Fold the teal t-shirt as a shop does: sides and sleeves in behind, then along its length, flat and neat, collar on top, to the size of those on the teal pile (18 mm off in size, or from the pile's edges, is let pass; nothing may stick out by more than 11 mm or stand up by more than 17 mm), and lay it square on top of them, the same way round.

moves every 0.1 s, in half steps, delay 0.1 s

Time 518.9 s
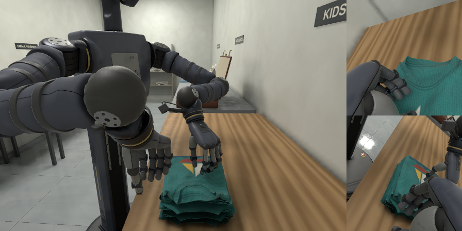C517 R486561335500600500518500598026t515526625i521567625m504567625r488568621l472570609e414524338 L521580382493600495447500585026t515474624i521432626m504432625r488432621l472431610e555536475

L502472508501510497500
L505472516502510499500
R501500502 L506472522502510499500
R505502509 L509474530501512497500
R512504516500498500500 L512476535501514497500
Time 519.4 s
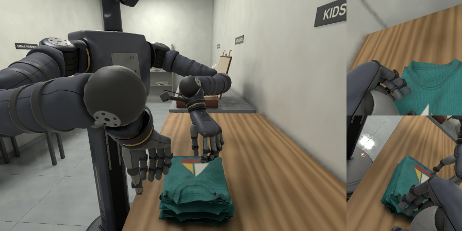C517 R486561336500600500518500598026t515526625i521567625m504567625r488568621l472570609e414525338 L522573386494600496454500589026t515474624i521432626m504432625r488432621l472431610e558531479

R516508523499498503500 L515474540500514500500
R521510527499498503500 L515476545500514500500
R523512530501498502500 L517478551502514499500e519474554
R523514530501498502500 L516480553502514499500e516472558
R522518533501496502500 L516482553502514499500
